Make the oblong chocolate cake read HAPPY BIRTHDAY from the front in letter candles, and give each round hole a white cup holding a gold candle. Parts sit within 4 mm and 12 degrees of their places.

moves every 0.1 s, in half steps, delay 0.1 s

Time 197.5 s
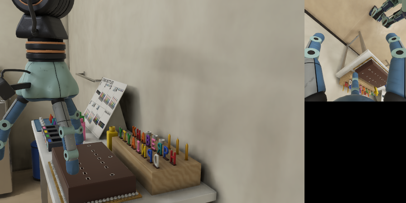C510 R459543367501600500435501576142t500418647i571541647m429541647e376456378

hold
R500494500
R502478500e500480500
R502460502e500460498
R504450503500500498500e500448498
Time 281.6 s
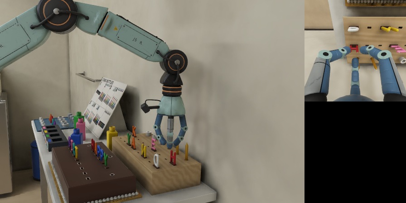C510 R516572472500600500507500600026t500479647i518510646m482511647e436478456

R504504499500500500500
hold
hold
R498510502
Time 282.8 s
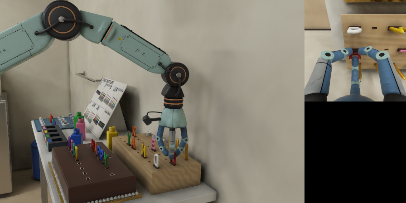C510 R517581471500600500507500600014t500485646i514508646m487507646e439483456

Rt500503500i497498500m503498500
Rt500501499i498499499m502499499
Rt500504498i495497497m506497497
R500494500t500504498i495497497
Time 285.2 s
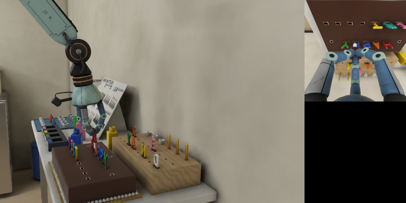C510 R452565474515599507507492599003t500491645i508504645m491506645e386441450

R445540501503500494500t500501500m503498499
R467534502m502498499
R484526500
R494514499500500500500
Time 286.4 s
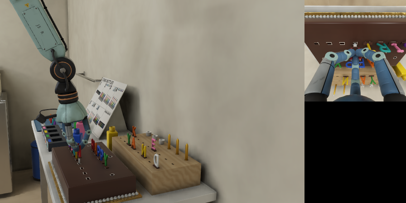C510 R442578475512599508506491599003t500491646i508504645m491506646e390443452

R498510500
hold
R500502500
hold
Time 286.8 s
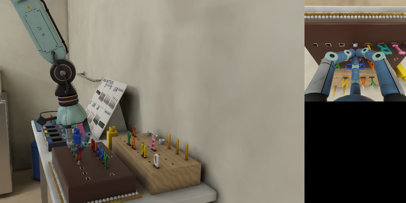C510 R442579475512599509506491599003t500491645i508504645m491506646e391443453

hold
R500510500
R500520500
R500520500
R500516500t500501500m502498499
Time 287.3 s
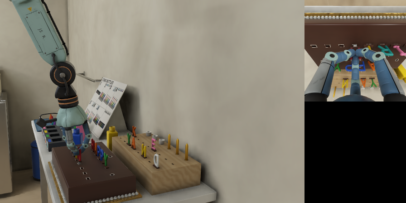C510 R442581475512599509507491599003t500491645i508504645m491506646e393444454

R500508500i499500500m501499500
Rt500499500i501501500m499501500
Rt500496500i503502500m497502500
Rt500494500i505503500m495503500
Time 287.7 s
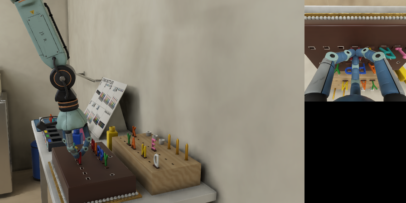C510 R442583475513599509506490599003t500491646i508504645m491506646e395445454

Rt500489500i508505501m490505500
Rt500491501i507504502m489505502
Rm490505502
R500498500i503502501m497501501
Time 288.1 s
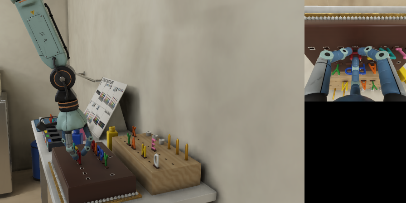C510 R442584475512599509506491599020t500481646i515508645m484510646e395445454

R500486500m501500500
R500472500m502499500
R500454500
R506442499
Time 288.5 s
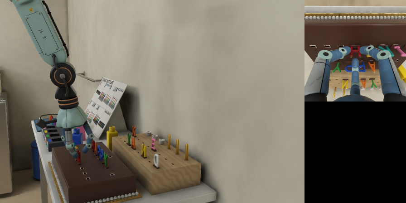C510 R442580475512599509507490599026t500479647i518510646m481511647e392444453

R535452495500500502500
R568470491497500504500
R592484488495500505500
R601490485495500505500
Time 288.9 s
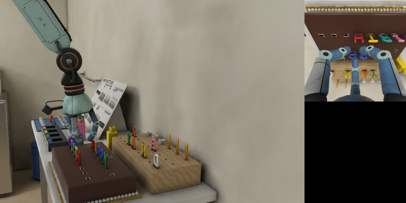C510 R449570474511599508507491599026t500479647i518510646m481511647e389442450

R601494483497500504500
R601494483497500504500
R603498486495500505500
R601500485495500505500
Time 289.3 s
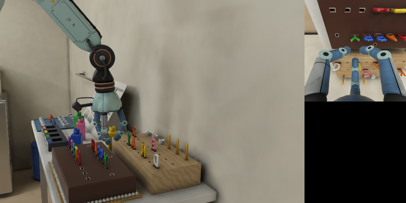C510 R471568470507600505507494600026t500479647i518510646m481511647e403448452

R601504485496500503500
R597506485496500503500
R582510487496500503500
R568514491497500504500
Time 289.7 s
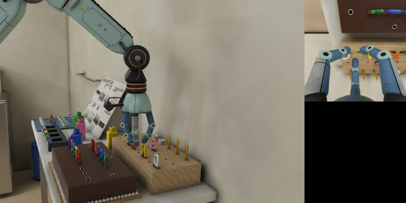C510 R493569467502600502507498600026t500479647i518510646m481511647e419459452

R543518494498500502500
R525518495
R510510499
hold
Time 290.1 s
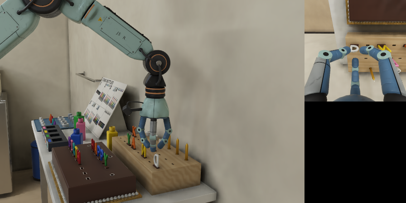C510 R503572465500600500507500600026t500479647i518510646m481511647e428468453

hold
hold
R500512498
R500524498
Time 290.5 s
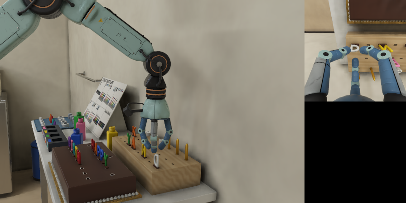C510 R504573465500600500507500600026t500479647i518510646m481511647e429468453

R500532498
R500532500t500506500i495497500m505497500
R500524500t500503499i499499499m502499499
R500516500t500505498i495497498m506496497
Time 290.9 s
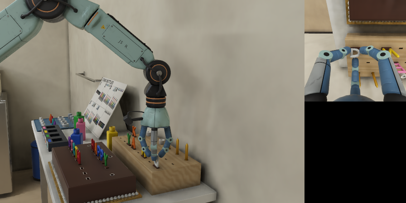C510 R504580465500600500507500600022t500482647i516509646m483510647e431470453

Rt500505500i496498500m505497500
Rt500503501i498499501m503498501
Rt500502501i498499501
Rt500503500i497498500m504498500
